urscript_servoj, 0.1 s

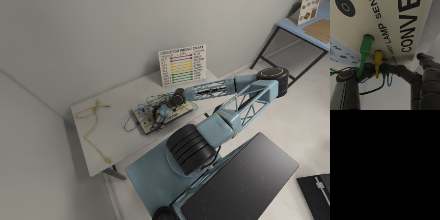R joints 94 85 57 137 -87 28 -127, 447 -76 64, 28 58 -77, -90 43 0, 7, tips 0 -17 158, 30 93 177, 0 13 159, -30 93 177. Torso joints 633. Base. Head -37 58. Camera -5 161 970, 43 -32 -85, -60 -80 0
servoj([1.6476, 1.4871, 0.9935, 2.3866, -1.5210, 0.4942, -2.2127])
rq_move(243)
set_thumb([0.000, -0.017, 0.158])
set_index([0.030, 0.093, 0.177])
set_middle([0.000, 0.013, 0.159])
set_ring([-0.030, 0.093, 0.177])
set_torso([0.633])
set_base([0.000, 0.000, 0.0000])
set_head([-0.6462, 1.0089])

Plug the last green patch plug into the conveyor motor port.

servoj([1.6481, 1.4886, 0.9898, 2.3837, -1.5184, 0.4942, -2.2178])
rq_move(255)
set_thumb([0.000, -0.003, 0.149])
set_index([0.030, 0.094, 0.176])
set_middle([0.000, -0.009, 0.146])
set_ring([-0.030, 0.094, 0.176])
set_base([0.000, 0.000, 0.0004])
